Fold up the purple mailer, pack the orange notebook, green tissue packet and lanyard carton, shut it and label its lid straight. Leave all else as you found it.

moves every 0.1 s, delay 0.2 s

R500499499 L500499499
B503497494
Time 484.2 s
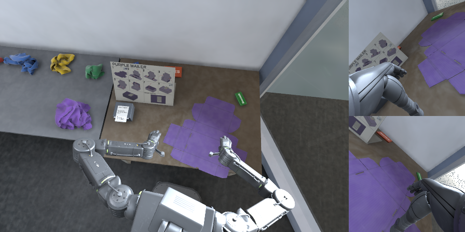C569 R570806316500600500524500597081t513490603i518589604m503590605r489590602l476588586e617749239 L475804324500600500476500403081t513510603i518411604m503410605r489410602l476412586e398734297

B509490479
B516481461
B519476452
B518477455
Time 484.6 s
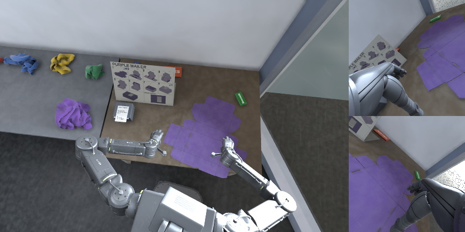C569 R575805314501600500528500596081t513490603i518589604m503590605r489590602l476588586e619749237 L481804326501600500472500404081t513510603i518411604m503410605r489410602l476412586e402734300

B513484469
hold
hold
hold
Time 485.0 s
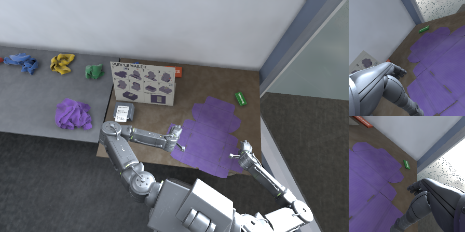C569 R599807310499600500539501592081t513490603i518589604m503590605r489590602l476588586e631749227 L507804332499600500461499408081t513510603i518411604m503410605r489410602l476412586e423734315

R497499500
hold
hold
hold
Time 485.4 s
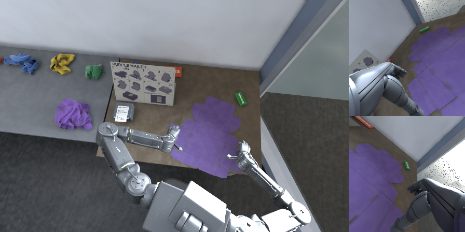C569 R595805309500600500538500592081t513490603i518589604m503590605r489590602l476588586e631749226 L503804331500600500462500408081t513510603i518411604m503410605r489410602l476412586e423734315

hold
hold
L498500499
hold
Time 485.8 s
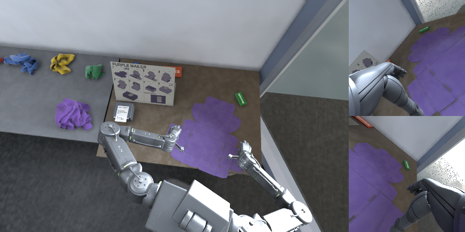C569 R597806309500600500538500592081t513490603i518589604m503590605r489590602l476588586e631749226 L505804331500600500462500408081t513510603i518411604m503410605r489410602l476412586e423734316

hold
hold
hold
hold
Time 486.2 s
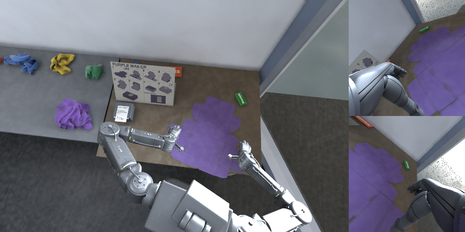C569 R596806310500600500538500592081t513490603i518589604m503590605r489590602l476588586e631749226 L504804331500600500462500408081t513510603i518411604m503410605r489410602l476412586e423734316

L501502502500502501500
L504506508499506503500e505504502
L509510517497512506500e509509503
L514514526496517508500e513514504
L520516534495522507500e517519504
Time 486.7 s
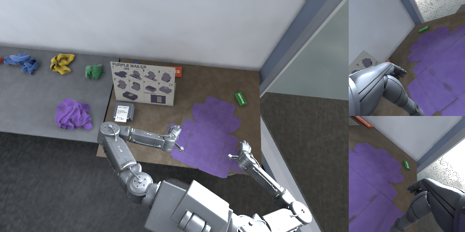C569 R596806309500600500538500592081t513490603i518589604m503590605r489590602l476588586e631749226 L504805332499600500460499408081t513510603i518411604m503410605r489410602l476412586e424735316

L524516542495525505500e520522504
L527514548496527500500e521525502
L527511552498527496500e522527500
L525508555501525491500e521528497
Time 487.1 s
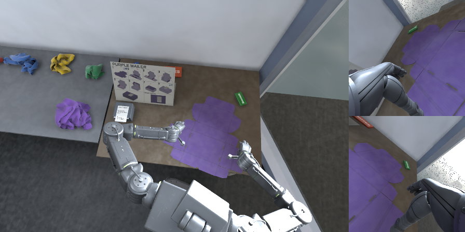C569 R596806309500600500538500592081t513490603i518589604m503590605r489590602l476588586e631749226 L509810341490599495443491419081t513510603i518411604m503410605r489410602l476412586e428740317

L520505555505521488500e520528496
L514504553507516486500e518526494
L508503547509511486500e515523494
L502503538509507489500e512518494
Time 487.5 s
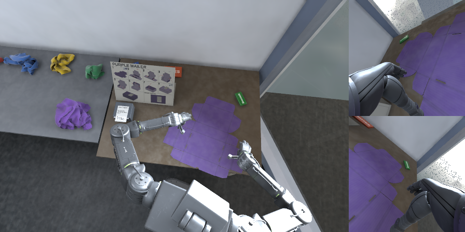C569 R596806309500600500538500592081t513490603i518589604m503590605r489590602l476588586e631749226 L518813358494600496422493438081t513510603i518411604m503410605r489410602l476412586e435748317

L499503526507504492500e508513495
hold
L499501506
hold
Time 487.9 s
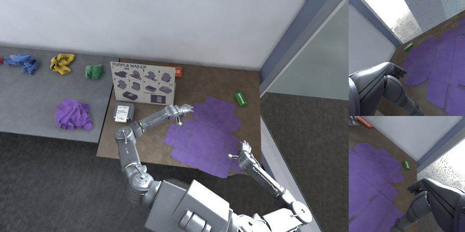C569 R596806310500600500538500592081t513490603i518589604m503590605r489590602l476588586e631749226 L520814371507600504416508446081t513510603i518411604m503410605r489410602l476412586e439754315

L500499500
hold
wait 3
L499499498
L499498498
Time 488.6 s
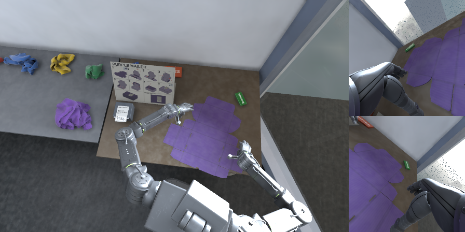C569 R596806309500600500538500592081t513490603i518589604m503590605r489590602l476588586e631749226 L520814373509599505416510447081t513510603i518411604m503410605r489410602l476412586e440754315

hold
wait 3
R500500501500499500500
R501502505498495500500e497504504
R503505512496490499500e495508506
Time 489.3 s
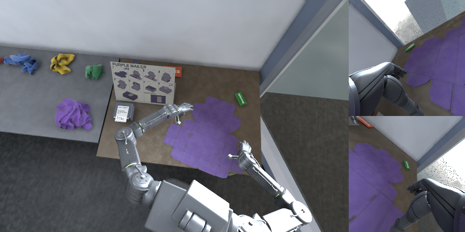C569 R596806309500600500538500592081t513490603i518589604m503590605r489590602l476588586e631749226 L520814373509599505416510447081t513510603i518411604m503410605r489410602l476412586e439754315

R506508521495484499500e491513509
R509509529495478500500e488516512
R511510535497474501500e485519514
R514510538501472502500e482522514
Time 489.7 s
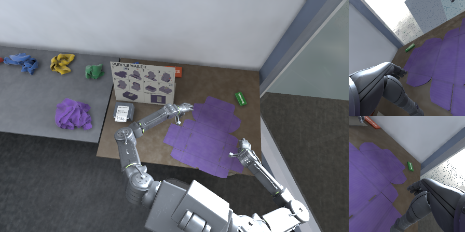C569 R597807312501600496530503595081t513490603i518589604m503590605r489590602l476588586e630751228 L520814373509599505416510447081t513510603i518411604m503410605r489410602l476412586e439754315

R517510539505472502500e480523514
R519509538509475503500e479523513
R521509534511479502500e480521511
R520509528513483502500e482519509
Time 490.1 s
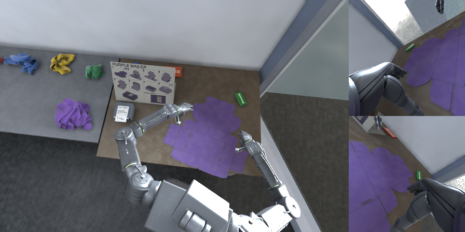C569 R602811325500600495499505600081t513490603i518589604m503590605r489590602l476588586e625757232 L520814373509599505416510447081t513510603i518411604m503410605r489410602l476412586e439754315

R518508520512488501500e485515507
R513506513509493500500e489511504
hold
hold
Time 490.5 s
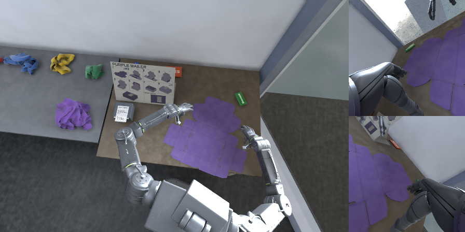C569 R608814335497600507480493598081t513490603i518589604m503590605r489590602l476588586e620763235 L520814373509599505416510447081t513510603i518411604m503410605r489410602l476412586e439754315

hold
R500499500
hold
hold
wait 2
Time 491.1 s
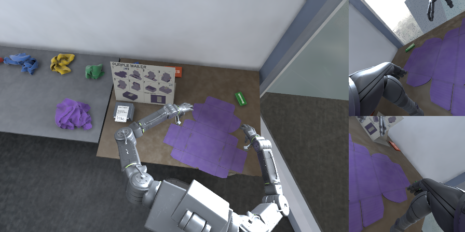C569 R609814336498599510479490597081t513490603i518589604m503590605r489590602l476588586e618765235 L520814373509599505416510447081t513510603i518411604m503410605r489410602l476412586e439754315

R499499498
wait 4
Li499500500m500504500r500501500
Li498500500m500524497r500515501l500505502
Li496500500m501545480r500540492l502528506
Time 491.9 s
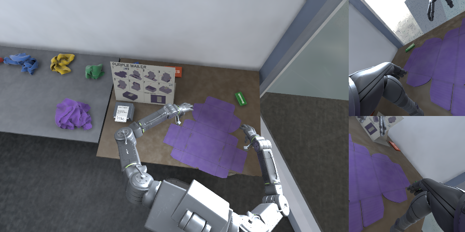C569 R609814336498599510479490597081t513490603i518589604m503590605r489590602l476588586e618765235 L520814373509599505416510447081t513510603i518411604m503411605r489410602l476412586e439754315

Li496500500m501544466r502553467l506550491
Lm501526463r502538454l506547467
Lm500509477l502525462
Lm501502490l501505476
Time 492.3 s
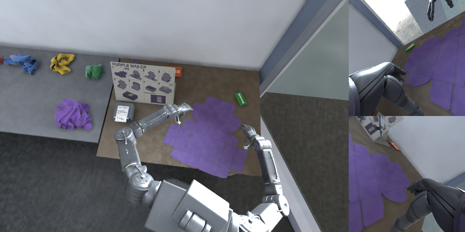C569 R609814336498599510479490597081t513490603i518589604m503590605r489590602l476588586e618765235 L520814373509599505416510447065t513510603i514411604m504454587r490452592l480442590e439754315

Lm501501497l500499491
Lr500500499l501500496
Ri499500500m500496500r500499500 Lm500500499r500499499l500499498
Ri498500500m500476497r500485501l500495502 Ll501500498
Ri496500500m501455480r500459492l502472506
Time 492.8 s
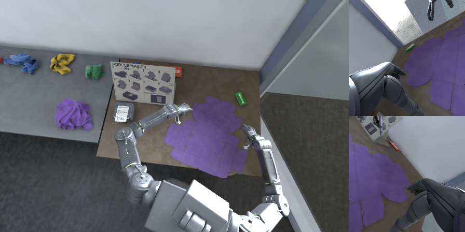C569 R609814336498599510479490597081t513490603i518589604m503590605r489590602l476588586e618765235 L520814373509599505416510447060t513511603i513412604m505463563r491467556l482467552e439754315

Ri496500500m501456466r502448467l506450491
Rm501474463r502463457l506453467
Rm500491477r502485467l502475462
Rm501498490l501495476
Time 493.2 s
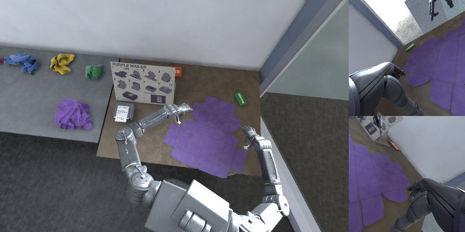C569 R609814336498599510479490597065t513490603i514589604m504546587r490548592l480558590e618765235 L520814373509599505416510447060t513511603i513412604m505463562r491466556l482467550e439754315

Rm501499497r500499494
Rt500502501i500499501r500501496l501500496 L500500498t500498501i500501501
R500506499t500504501i500496501m500500499r500501497 L500507498t500496501i500504501
R500514499t500513503i500487503m500500498r500500497 L500515498t500487503i500513503m500500498r500500498l500500499
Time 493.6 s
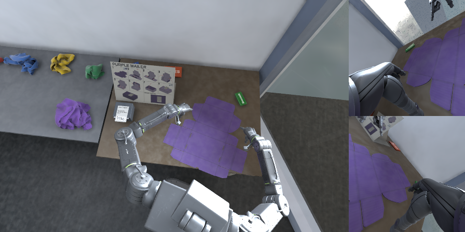C569 R609814336498599510479490597060t513489603i513588604m505537563r492533559l482532553e618765235 L520814373509599505416510447060t513511603i513412604m505463562r491466556l482467550e439754315

R500522499t500504501i500498501m500500499r500500499 L500522499t500496501i500502501m500501500r501500500l500500501
R499525499t500508502i500491502r500500499l500500499 L500525499t500492502i500509502m500500499r500500499l500500499
R500526499t500497499i500503499m500500501r500500501 L500526499501499500500t500503499i500497499m500500501r500500501l500500501
R499526498t500500498i500500498 L499527499t500500498i500500498
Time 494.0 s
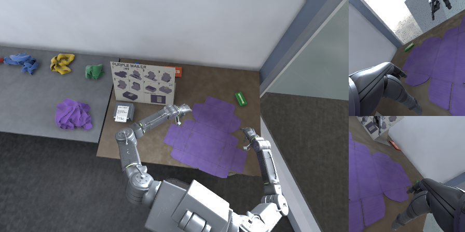C569 R609817336498599510479490597048t513498605i513580607m505537562r492533555l482532550e617765236 L520817373509599505416510447048t513502605i513420607m505463561r492466555l482467550e440756314

R500526499501499500500 L499527499
R500526499t500502496i500500495 L499527499t500498496i500500495
R500526499t500504494i500497494 L500527499t500496494i500503494
R500527499t500504494i500496494 L500526499t500496494i500504494
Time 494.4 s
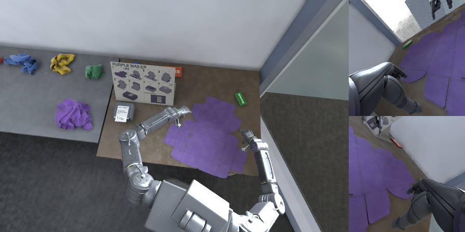C569 R609826336498599510479490597047t513498604i513579606m505537563r492533556l482533550e615768237 L520826373509599506416511446047t513502604i513421606m505463562r492466555l482467550e443759313

R499527499t500504494i500496494 L500526499t500495494i500504494
R499526499t500505493i500496494 L500526499t500495493i500504494
R500525499t500505494i500496494 L500525499t500495494i500504494
R500523499t500505499i500497500r500500499 L499524499t500496499i500503500
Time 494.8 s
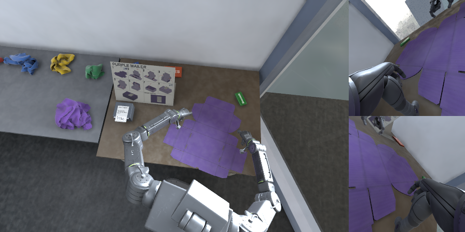C569 R609834336497599510478489597039t513503598i513574598m505537563r492533556l482533550e612770239 L520834373509599506416511446039t513496598i513426598m505463562r492466556l482467550e447762312

R500520499t500513498i501488497m500500498r500500498l500501499 L500520499t500488498i501512497m500500498r500500498l500500498
R499515499t500502499i500499499m499500500r500501500l500501500 L500516498t500498499i500501499m500500501r500501500l500500499
R499510499t500507498i501494498m500500499r500501499l500500499 Lt500493498i501506498m500500499r500500499
Rt499496499i499504499m500500501r500500501l500500501 L500505498t499504499i499496499m500500501r500500501
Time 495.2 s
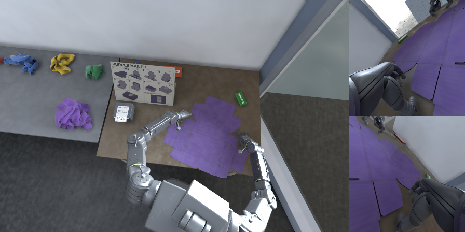C569 R609842336497599511478489597028t513511593i513567594m505537562r492533555l482533549e608771242 L520842373509599506416511446029t513489593i513433594m505463562r492466555l482467550e452765311

Rt498495500i499504499 Lt499505500i499496499l501500501
Rt498493500i499505499 Lt500507500i499495499
Rt499493500 Lt500508499
Rt499493500
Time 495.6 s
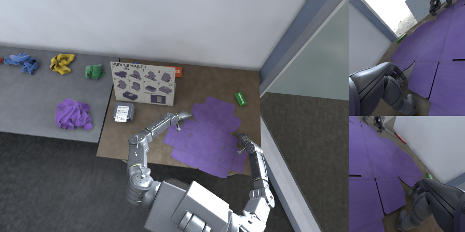C569 R609844336498599511478489597024t512515591i513566592m505537562r492534555l482533550e606772243 L520844373509599506416511446024t512486591i513434592m505463562r492466555l482467549e454766311

Rt500492500 Lt500508500
R498501499t500492499 L500501497t501508500
R495499500t501492499 L503500496t501509500
R492499501t501492499 L505499495t501509499
